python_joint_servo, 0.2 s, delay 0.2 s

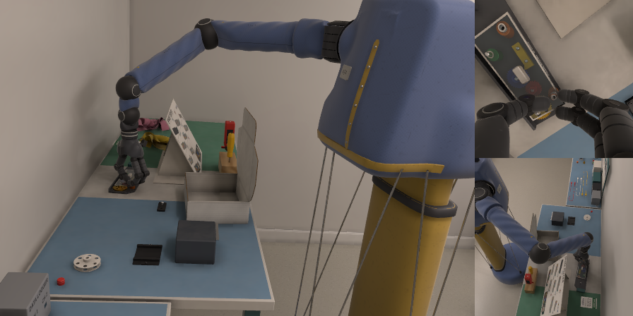R joints 89 52 -117 90 -63 1 0, 761 -449 30, -3 3 -100, -62 78 4, 9, tips 0 -17 158, 15 15 160, -15 14 159. Torso joints 865. Camera 839 1090 666, -29 -90 -32, -96 28 8
arm.servo_j([1.557, 0.904, -2.034, 1.568, -1.100, 0.021, -0.009])
arm.gripper.move(0.009)
arm.move_thumb(0.000, -0.017, 0.158)
arm.move_index(0.015, 0.015, 0.160)
arm.move_middle(-0.015, 0.014, 0.159)
torso.move(0.865)

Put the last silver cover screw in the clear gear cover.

arm.servo_j([1.567, 0.910, -2.030, 1.580, -1.112, 0.023, -0.004])
arm.gripper.move(0.014)
arm.move_thumb(0.000, -0.019, 0.158)
arm.move_index(0.015, 0.018, 0.160)
arm.move_middle(-0.015, 0.017, 0.159)
